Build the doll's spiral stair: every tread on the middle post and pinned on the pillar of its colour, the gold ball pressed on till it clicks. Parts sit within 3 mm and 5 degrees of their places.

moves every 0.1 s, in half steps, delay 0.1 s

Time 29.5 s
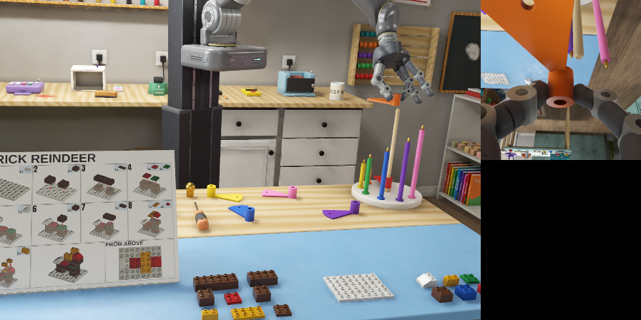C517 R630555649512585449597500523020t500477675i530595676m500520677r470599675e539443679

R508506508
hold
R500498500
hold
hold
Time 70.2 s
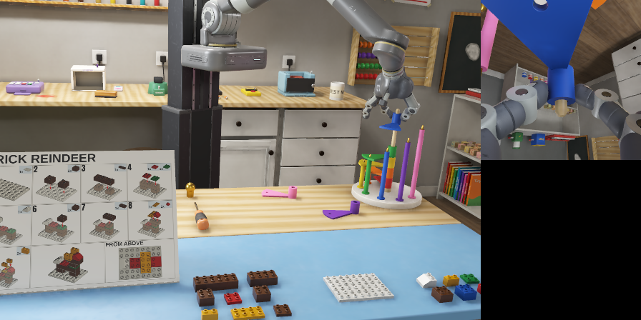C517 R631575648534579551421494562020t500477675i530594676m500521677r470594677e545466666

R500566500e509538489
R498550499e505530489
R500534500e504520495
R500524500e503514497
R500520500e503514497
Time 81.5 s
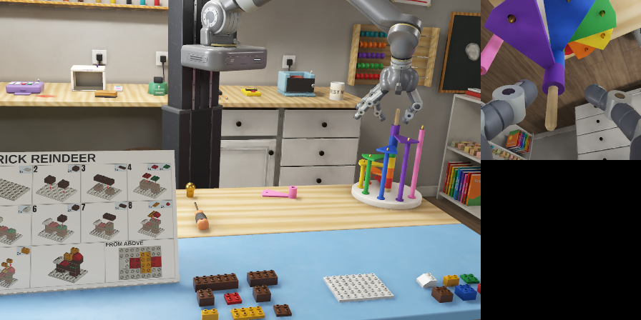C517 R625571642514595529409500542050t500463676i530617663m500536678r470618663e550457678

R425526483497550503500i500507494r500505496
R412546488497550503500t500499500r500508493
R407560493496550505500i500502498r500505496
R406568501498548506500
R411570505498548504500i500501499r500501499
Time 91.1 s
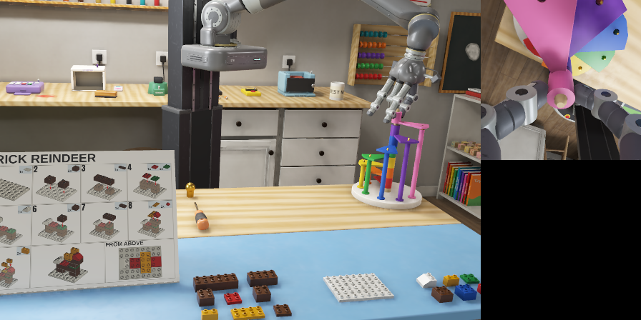C517 R632570648489599512422499438020t500477675i530596676m500520677r470603674e564464693

hold
hold
Rt500514495i500499500m500479492r500504498
R500498500t500505499m500492498r500502499
Rt500499500i500501500m500501500r500499500
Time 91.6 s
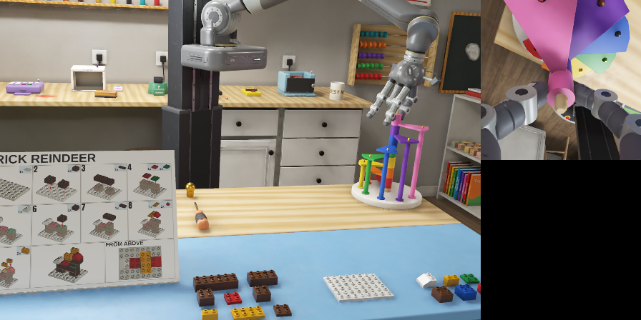C517 R632571649489599512422499438020t500477675i530595676m500521677r470604673e565465694

R498496499t500498500i500501500m500502500r500498501
R497488501t500497499m500503499
R496482505t500496500m500503500
R486478518500502500500t500487500i500514492m500512500r500511493
R469478530500506500500i500517490m500512500r500514491
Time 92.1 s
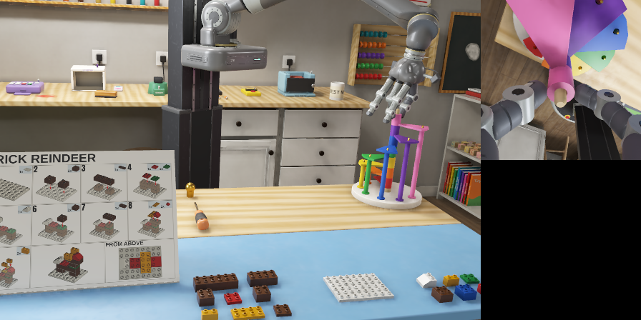C517 R631568649489599512422499438029t500473675i530596676m500525678r470603673e564461695

R445490542500514500500i500520487m500510500r500515489
R423506543498522499500i500515489r500511491
R403520532498530499500i500511491r500509493
R393530521498536499500i500508494r500508493
R388536508498540499500r500505496
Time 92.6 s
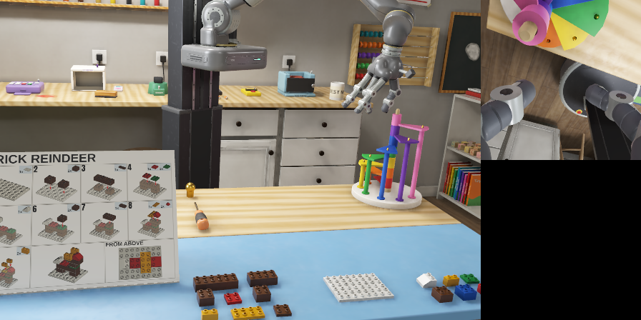C517 R612570659493599512411499455051t500462676i530621660m500536678r470620661e554443704

R387538499497540501500r500503497
R389540489497540501500
R390540483497542501500r500502498
R390538477497544501500r500504496
R391538475497544501500
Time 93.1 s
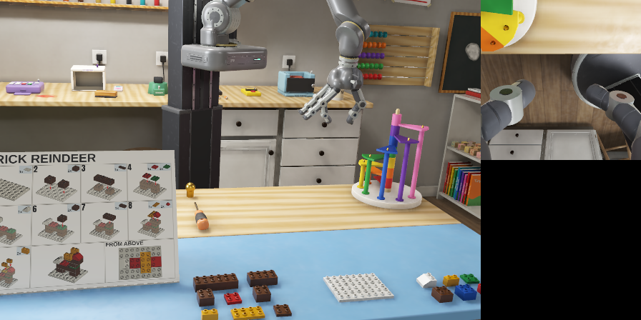C517 R581580657499599511400499493052t500461676i530625657m500536678r470622660e547436702

R393538471496542500500
R393536469496542500500
R394536467497542501500r500503497e471502451
R394536467497542503500e469508445
R392536467497542503500e467510444
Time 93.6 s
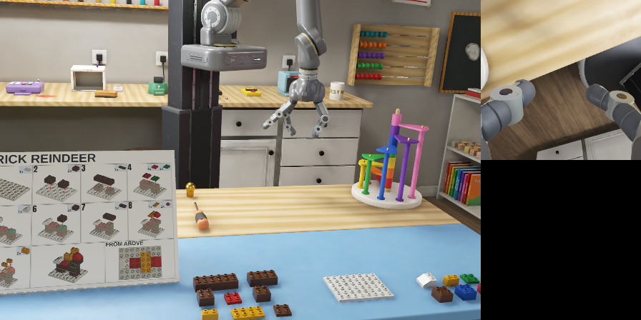C517 R552591648503600508406500534052t500461676i530625657m500536678r470622660e539436689

R394534467497542503500r500505496
R392534467497542503500
R392534467497540503500r500503497
R393534469497540503500
R395534472497540503500
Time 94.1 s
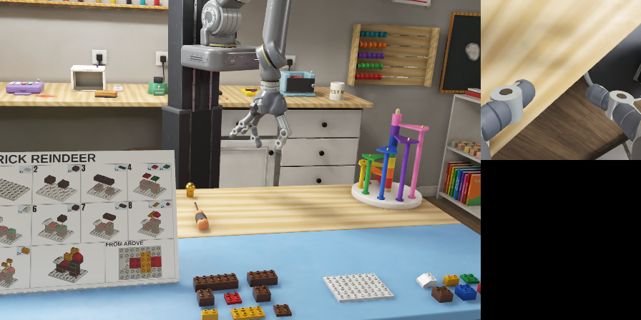C517 R522601639503600504427499568052t500461676i530625657m500536678r470625656e527441672

R394532474497538501500
R391534475497536501500
R390534477498536504500
R392536484498536504500
R394538489498534504500
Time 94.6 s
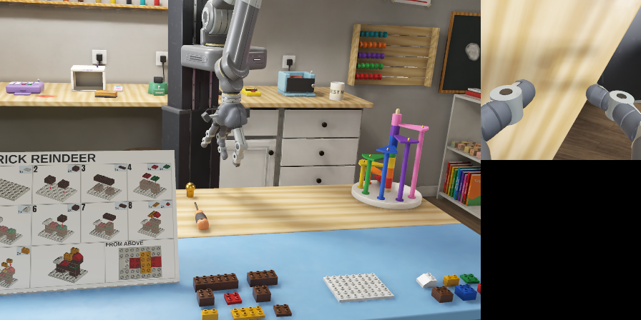C517 R492610632502600501455500590052t500461676i530625657m500536678r470625656e509449656

R397538492498530504500
R411538499499524502500e413530465
R430538505497518501500e416528472
R456532505497510501500e443524482
R481524503499504502500e466518488
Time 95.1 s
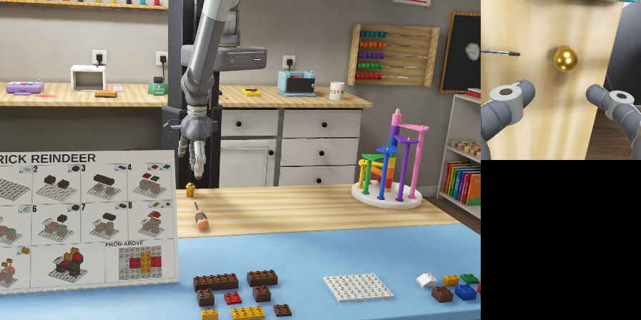C517 R468621632501600500478500597052t500461676i530625657m500536678r470625656e488457647

R496512500
hold
hold
R500514500t500504500m500497500
R499532497t500505500m500496500
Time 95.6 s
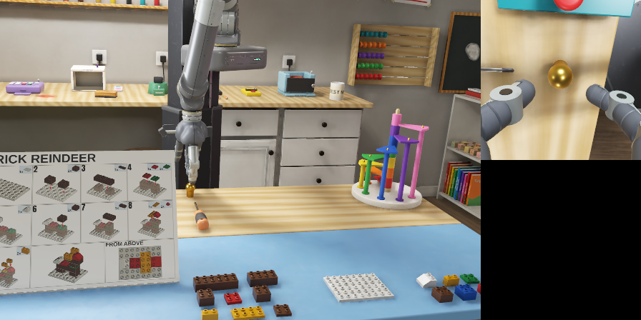C517 R467624632500600500478500598052t500461676i530625657m500536678r470625656e486459645

R499540497m500496500
R499538497t500505500m500496500
R502528501t500505500m500496500
R500516500t500505500m500496500
Rt500505500m500496500
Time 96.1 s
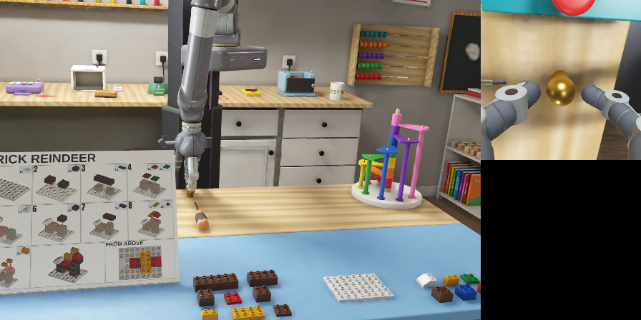C517 R467633631500600500478500598038t500469676i530625657m500530678r470625656e479466642

Rt500504500m500496500
Rt500504500m500496500
R500500500t500504500m500496500
Rt500504500m500496500
Rt500504499i500499501m500494498r500498502
Rt500509497i500496504m500485495r500493506
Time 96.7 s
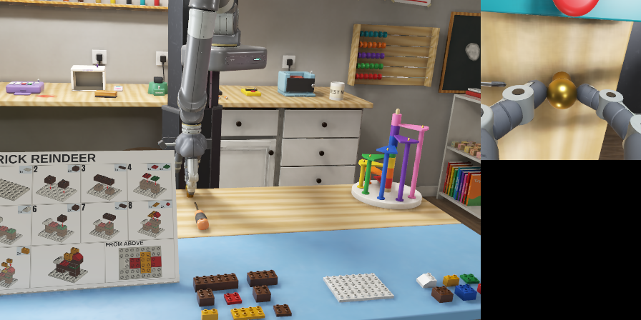C517 R467633631500600500478500598029t500474676i530625657m500526678r470625656e478467642

Rt500513495i500491507m500479492r500493506
R502498501i500491507r500492506
R506490501t500514495i500492506m500479493r500492506
R516478503i500492506r500492506
R540468504i500492505r500492505
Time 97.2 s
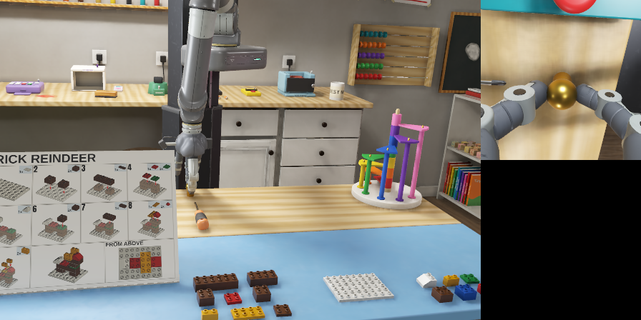C517 R467632631500600500479500598025t500475675i530615665m500524677r470616664e479466643

R565460506i500492505r500492505
R590456508i500492505r500492505
R606454511i500492505r500492505
R609456510r500492505
R609458510
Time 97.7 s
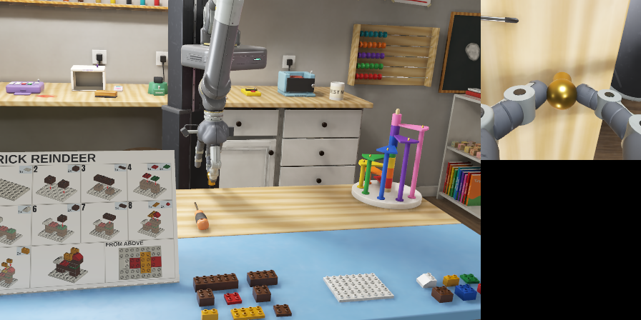C517 R490620633500600500479500598025t500475675i530602674m500524677r470602673e508454652

R606458511
R606458511500500500500
R609456510
R610454508
R611452511
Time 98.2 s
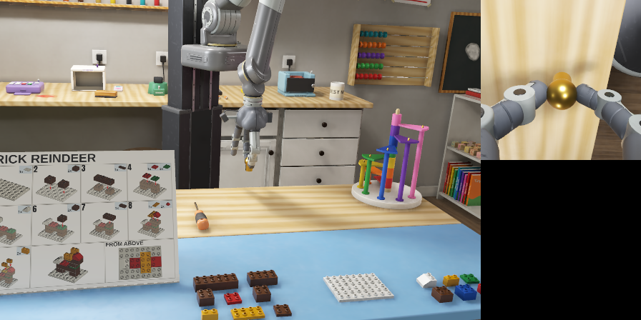C517 R520608636500600500479500598025t500475675i530599675m500524677r470598675e536447673

R611452511
R608450512
R609448510
R609448510
R607446509
